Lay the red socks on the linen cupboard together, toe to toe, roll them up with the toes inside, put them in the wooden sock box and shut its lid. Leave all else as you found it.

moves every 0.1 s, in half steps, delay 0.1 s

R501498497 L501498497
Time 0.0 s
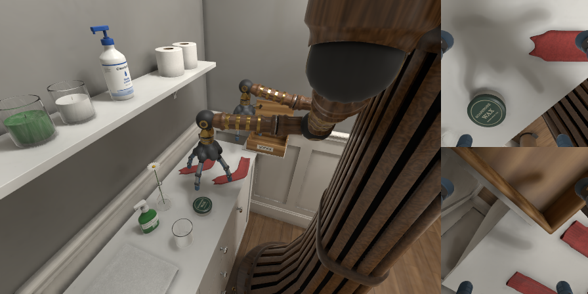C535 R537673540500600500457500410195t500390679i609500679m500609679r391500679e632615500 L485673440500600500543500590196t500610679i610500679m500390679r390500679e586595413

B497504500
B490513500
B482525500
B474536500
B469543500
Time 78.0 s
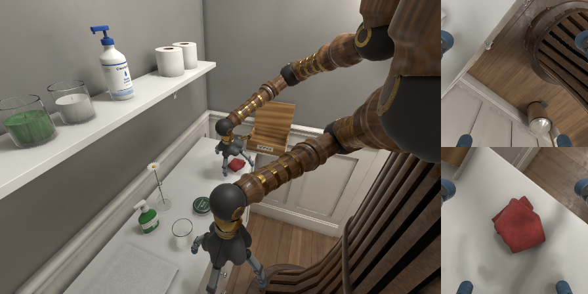C535 R519684482521591535449540424186t500398679i603500679m500604679r397500679e589577502 L504665329500600500543500590196t500610679i610500679m500390679r390500679e592587382

R505498504496534512500t500506500i488500500m500488500r511500500
R505498504497534511500t500505500i488500500m500489500r512500500
R506498501497534511500t500505500i488500500m500489500r512500500
R505496504496534512500t500506500i488500500m500489500r512500500
R507498503495534510500t500507500i488500500m500489500r512500500e532516494
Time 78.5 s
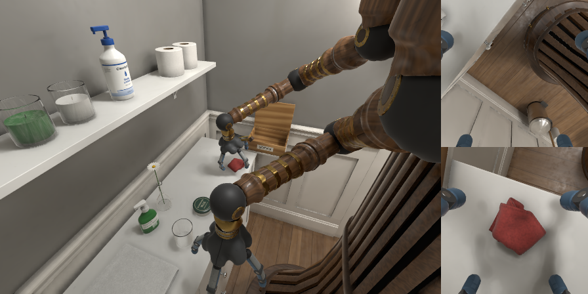C535 R520684483521595524423531445159t500409679i585500679m500587679r415500679e598582500 L504665329500600500543500590196t500610679i610500679m500390679r390500679e592587382

R507498503495534510500t500508500i488500500m500489500r512500500
R506498501496534512500t500509500i488500500m500488500r512500500
R504498502497534511500t500509500i488500500m500488500r512500500
R504498502497532511500t500509500i488500500m500488500r512500500
R506498501496532512500t500509500i495500500m500488500r505500500
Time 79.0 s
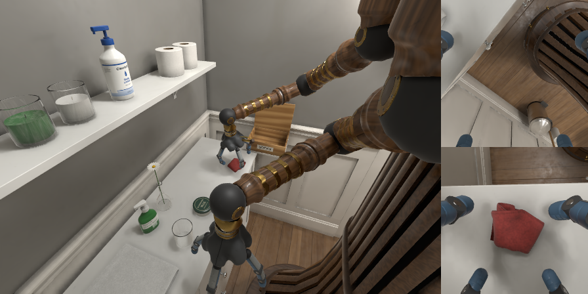C535 R521684484517597514407521469132t500420679i569500679m500571679r430500679e606587498 L504665329500600500543500590196t500610679i610500679m500390679r390500679e592587382

R507498503496534512500t500509500i495500500m500495500r505500500
R506500501496534512500t500511500i496500500m500495500r504500500
R506500501497534511500t500512500
R506498501497534511500t500502499i495500499m500493499r505500499
R504500500496534512500t500501500i499500500m500499500r501500500e531518481
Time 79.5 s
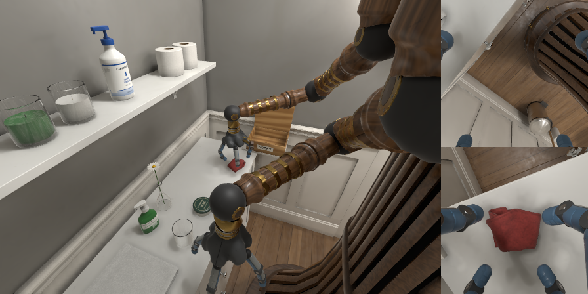C535 R522684485510599506400510501106t500436679i561500679m500561679r439500679e616593493 L504665329500600500543500590196t500610679i610500679m500390679r390500679e592587382

R504500500496534512500t500501500i499500500m500499500r501500500
R506502501496534509500t500507499i495500499m500496499r505500499
R506514501498534508500t500502500i501500500m500501500r499500500
R506528501499532506500t500502500r499500500
R504538500499530503500
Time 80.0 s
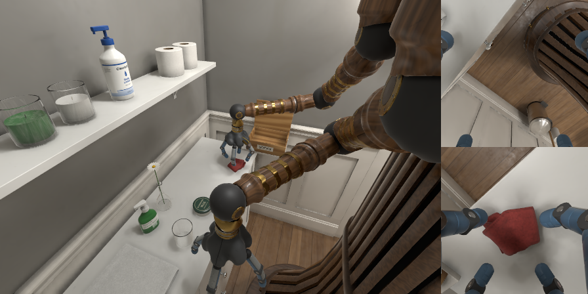C535 R523686485501600500406501533096t500441678i557500678m500556678r443500678e625600486 L504665329500600500543500590196t500610679i610500679m500390679r390500679e592587382

R502542499500524500500
R501538497500514500500
R501530497
R502528499
R501526497
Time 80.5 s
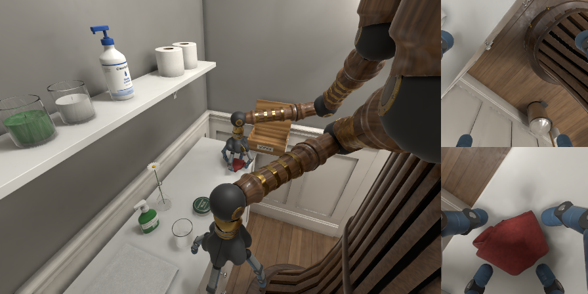C535 R523698486500600499413501549099t500441679i560500679m500559679r441500679e625606479 L503665329500600500543500590196t500610679i610500679m500390679r390500679e592587382

R502516496
hold
hold
hold
Rt500505500i495500500m500494500r505500500
Rt500511500i489500500m500489500r511500500
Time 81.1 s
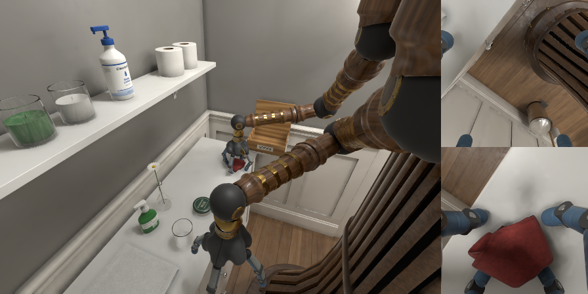C535 R523701486500600500413500549099t500441679i560500679m500559679r441500679e625607478 L504665329500600500543500590196t500610679i610500679m500390679r390500679e592587382

Rt500512500i488500500m500488500r511500500
Rt500512500i488500500m500488500r511500500
Rt500512500i488500500m500488500r511500500
Rt500512500i488500500m500488500r511500500
Rt500510500i488500500m500489500r512500500
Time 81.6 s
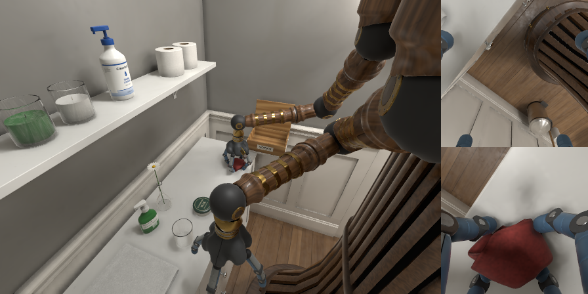C535 R523701486500600500413500549068t500457679i545500679m500544679r455500679e625607478 L504665329500600500543500590196t500610679i610500679m500390679r390500679e592587382

Rt500505500i495500500m500494500r505500500
Rt500503500i495500500m500496500r505500500
Rt500502499i497500499m500496499r503500499
Rt500505498i492500497m500492497r508500497
Rt500508497i488500495m500488495r512500495
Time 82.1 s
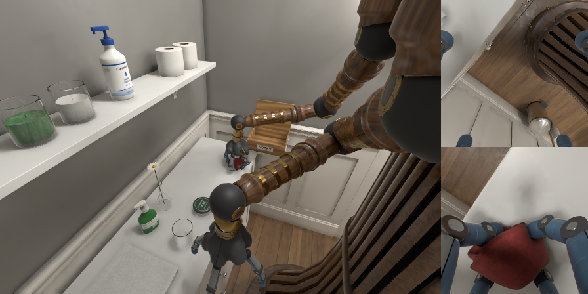C535 R523701486500600500413500549047t500467679i535500679m500534679r465500679e625607478 L504665329500600500543500590196t500610679i610500679m500390679r390500679e592587382

Ri490500496r509500496
Rt500504499i495500498m500495498r505500498
R501484497t500500501i500500501m500500501r500500501
R501458497t500499501i503500502m500502502r498500502
R502438499t500498501i503500502m500503502r497500502
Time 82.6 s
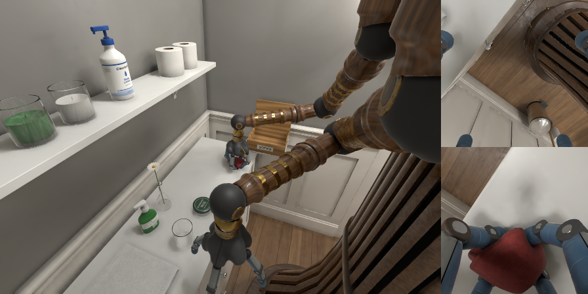C535 R523700486500600500413500549031t500473677i525500675m500524675r474500675e625607479 L504665329500600500543500590196t500610679i610500679m500390679r390500679e592587382

R502430499e505478523
R499430498t500499501i502500501m500502501r498500501
R499430498i502500501m500502501r498500501
R501430497r498500501
R503430498
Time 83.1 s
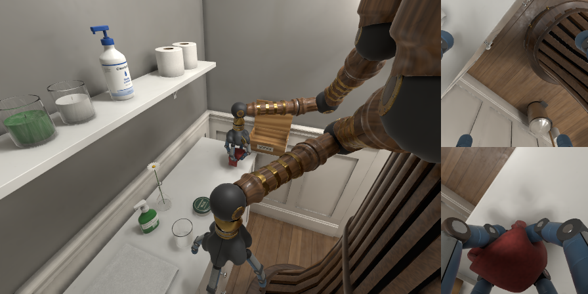C535 R523680486500600500413500549037t500471678i529500678m500528678r470500677e627601484 L504665329500600500543500590196t500610679i610500679m500390679r390500679e592587382

R510434501500504500500
R520438506500510500500
R538448512499518498500m500501500
R554460518499528498500e545494493
R565470521502532499500t500499500e556482498
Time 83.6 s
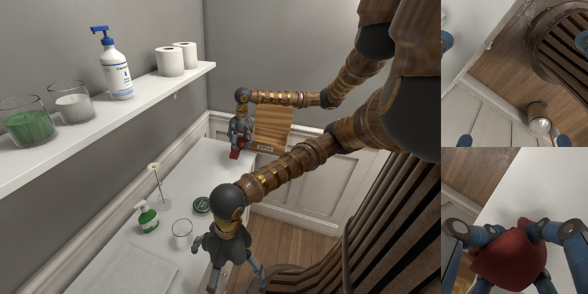C535 R528665488500600500417500556038t500471678i530500678m500528678r470500678e632599485 L504665329500600500543500590196t500610679i610500679m500390679r390500679e592587382

R569474523503534498500e562460513
R571478527508534497500e564440526
R572482526512532497500e561428530
R574482525514530496500e558422530
R573482523516530495500i501500501r499500501e553420528
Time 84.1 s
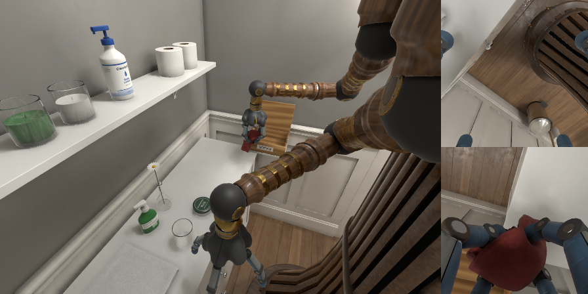C535 R547658495501600506438496579039t500470678i530500678m500529678r469500678e650587488 L504665329500600500543500590196t500610679i610500679m500390679r390500679e592587382

R570484522517528497500e543420527
R565486521514526496500e534418528
R546490514510518496500e519436523
R522494505e507468512
R504498500502502499500e500492504
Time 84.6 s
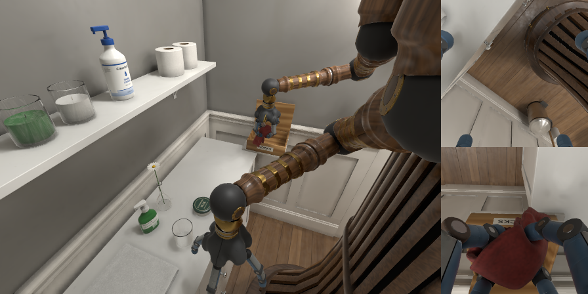C535 R564655502507598519459486590039t500470678i531500679m500529678r468500679e661566495 L504665329500600500543500590196t500610679i610500679m500390679r390500679e592587382

hold
hold
hold
hold
hold
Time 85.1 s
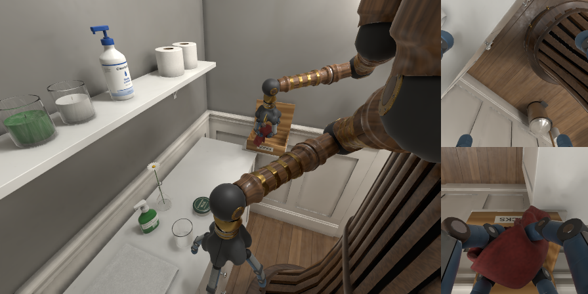C535 R565655502508598520460485590039t500470678i531500679m500529678r468500679e661565496 L504665329500600500543500590196t500610679i610500679m500390679r390500679e592587382

hold
hold
hold
hold
hold
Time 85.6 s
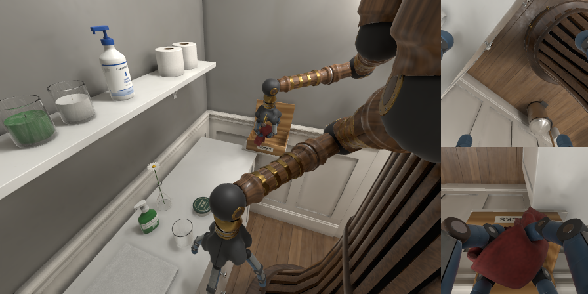C535 R565655502508598519460485590039t500470678i531500679m500529678r468500679e661565496 L504665329500600500543500590196t500610679i610500679m500390679r390500679e592587382

hold
R519494526e507454515
R537490555502500499500e521430518
R549486578e530434507
R554486584503502501500e527420509
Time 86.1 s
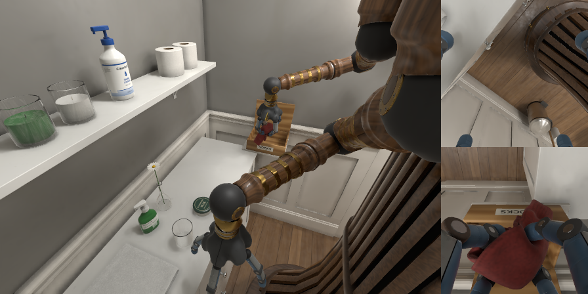C535 R568654508509598520460485590039t500470678i531500679m500529678r468500679e662557498 L503665329500600500543500590196t500610679i610500679m500390679r390500679e592587382

R557488585504502500500e525426506
R556498578e526460493
R551520560502500499500e519478493
R548540543504502500500e504476502
R544552534e503490501
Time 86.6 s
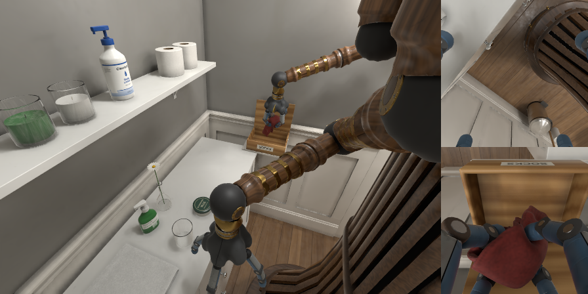C535 R583655530509597522460484590039t500470678i531500679m500529678r468500679e669543498 L504665329500600500543500590196t500610679i610500679m500390679r390500679e592587382

R540556527
R527556516
R510556505498498501500
R488550500494498501500
R473542498490500504500e469532510
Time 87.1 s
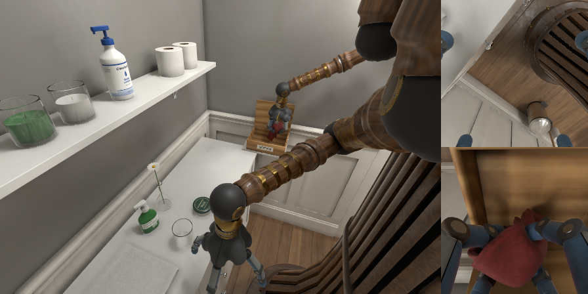C535 R591670537509597522461483590039t500470678i531500679m500529678r468500679e669547497 L504665329500600500543500590196t500610679i610500679m500390679r390500679e592587382

R467538499489502505500e467528511
R462536500488500507500e467528511
R465534501486500508500
R467534499485500507500
R472536501485500507500
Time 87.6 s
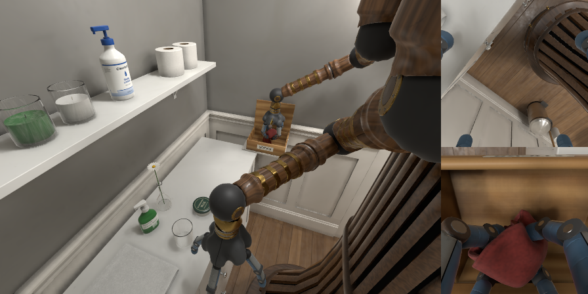C535 R582682537505599511461492592039t500470678i531500679m500529678r468500679e661555500 L503665329500600500543500590196t500610679i610500679m500390679r390500679e592587382

R476536499487500506500
R483534499492500505500
R487532498495500503500
R494518499
hold
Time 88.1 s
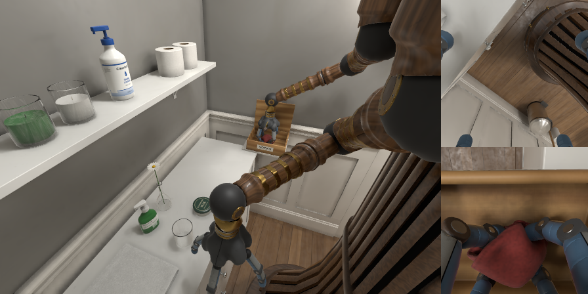C535 R575693538501600500462501592039t500470678i531500679m500529678r468500679e653564500 L504665329500600500543500590196t500610679i610500679m500390679r390500679e592587382

hold
hold
hold
hold
Rt500495501i505500500m500505501r495500500
Rt500482502i518500501m500519502r483500501
